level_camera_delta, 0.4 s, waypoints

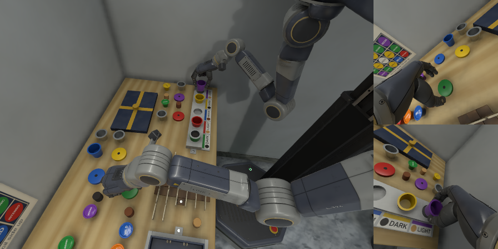R 97 530 703, -1 100 0, -95 -1 30, 35, tips 16 22 125, 24 72 126, 6 72 125, -10 42 58, -22 41 52. L -168 536 190, -1 100 0, 99 1 -13, 65, tips 15 -7 124, 24 -87 125, 7 -87 125, -10 -40 66, -21 -39 60. Base. Camera 595, 3 77 64, 100 -4 0

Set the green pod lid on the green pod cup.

R500526500500500500485t500509499i499495499m500497499r500500500l500500500 L500544500500500500499t500500500i500500500m500500500r500500500l500500500 B500500500
